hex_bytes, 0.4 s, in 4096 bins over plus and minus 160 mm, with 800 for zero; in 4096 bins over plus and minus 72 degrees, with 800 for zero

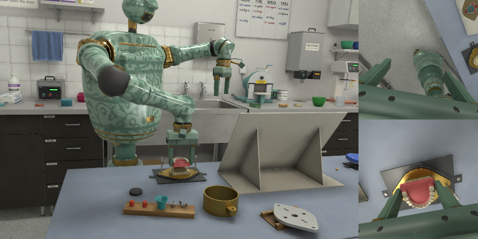R 22 379 1031, 0 100 0, -97 0 -24, 67. L 206 148 1368, 0 100 0, -51 0 -86, 110. Base. Camera 443, 1 20 98, 100 -4 0

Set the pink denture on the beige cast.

75880E8CB8008008006DC800800800800800800000800800800
